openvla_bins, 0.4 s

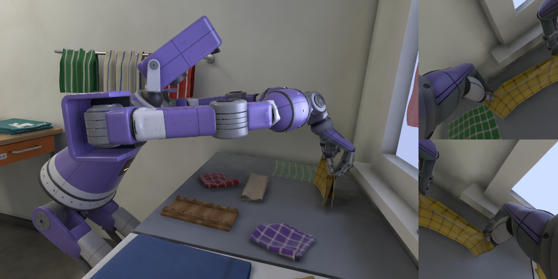R 392 98 836, -6 97 21, 96 12 -26, 0, tips 14 40 124, 20 52 126, 5 51 125, -13 47 122. L 442 64 1007, -6 98 21, -96 -12 26, 0, tips 15 -41 126, 20 -53 126, 5 -51 126, -12 -47 122. Base. Camera 1157, 6 -98 -21

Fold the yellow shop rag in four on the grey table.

128 128 128 128 128 128 1 128 128 128 128 128 128 128 128 128 128 128 128 128 128 128 128 128 128 1 128 128 128 128 128 128 128 128 128 128 128 128 128 128 128
